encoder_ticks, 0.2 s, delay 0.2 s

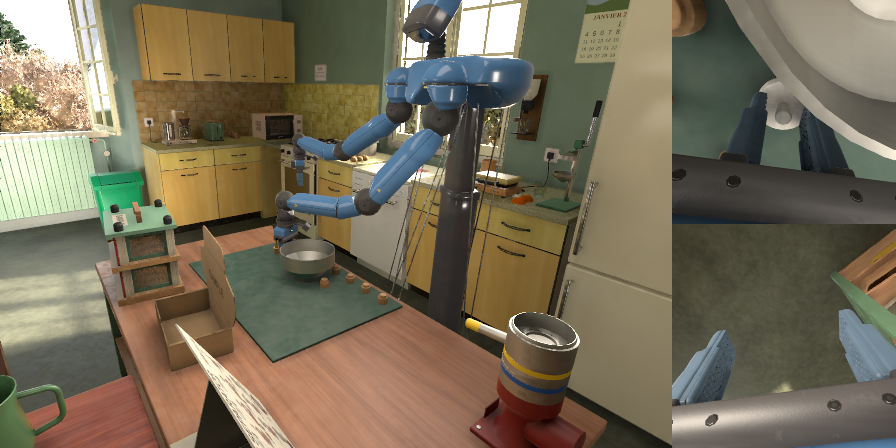R joints 51 50 50 0 -100 -51, 469 -698 953, 0 0 -100, 0 100 0, 94. L joints -26 31 61 0 -91 -12, 560 -20 819, 0 0 -100, 62 79 0, 32. Torso joints 702. Base. Camera 576 1397 1453, -14 -93 -34, -99 14 2
2629,2613,2617,2048,913,1467,94,1750,2395,2740,2049,1011,1912,32,702,0,0,2048

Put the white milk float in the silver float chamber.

2629,2613,2617,2048,913,1467,94,1750,2396,2739,2049,1011,1912,7,702,0,0,2048
